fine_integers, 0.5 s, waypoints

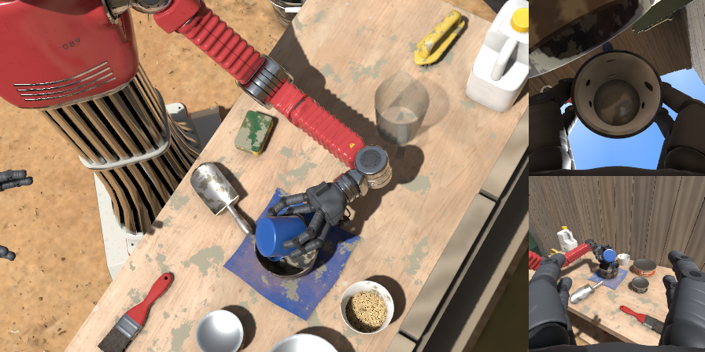R 430 -93 380, 32 94 -7, 95 -32 1, 126, tips 18 -74 147, 18 74 147, -18 74 147, -18 -74 147. L 530 378 164, 39 -92 -8, 82 31 49, 69, tips 18 43 146, 18 -42 147, -18 -43 147, -18 44 146. Camera 952 408 1645, -35 -2 -94, 21 97 -11
43036,-9289,38001,-15024,-10913,-14146,12610,1842,-7382,14668,1842,7363,14674,-1842,7363,14674,-1842,-7363,14674,53013,37837,16387,12412,11170,-4978,6921,1821,4307,14630,1842,-4215,14666,-1842,-4348,14650,-1842,4432,14627

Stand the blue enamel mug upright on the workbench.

43008,-9285,38012,-15019,-10917,-14153,12610,1842,-7381,14669,1842,7362,14675,-1842,7362,14675,-1842,-7362,14675,46697,41525,17464,17648,8709,-1608,5466,1814,2731,14471,1842,-1556,14148,-1842,-1697,14221,-1842,1772,14226
